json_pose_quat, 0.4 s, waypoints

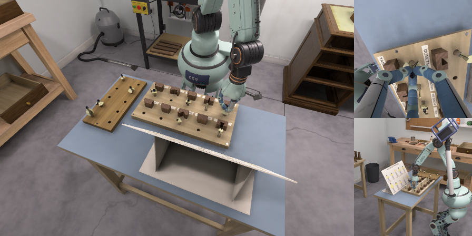R 321 210 56, 2 -1 -100, 72 -69 2, 3, tips 0 -11 147, 8 4 146, -8 4 147. Base. Camera 845 191 612, -57 -23 -79, -36 93 -1
{"arm": {"position": [0.321, 0.210, 0.056], "rotation": [0.011, 0.921, 0.391, 0.006], "gripper": 0.003, "thumb": [0.000, -0.011, 0.147], "index": [0.008, 0.004, 0.146], "middle": [-0.008, 0.004, 0.147]}, "base": [0.000, 0.000, 0.000]}

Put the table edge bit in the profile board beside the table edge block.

{"arm": {"position": [0.321, 0.210, 0.046], "rotation": [0.010, 0.921, 0.391, 0.007], "gripper": 0.000, "thumb": [-0.001, 0.001, 0.140], "index": [-0.001, -0.003, 0.139], "middle": [0.003, -0.007, 0.139]}}
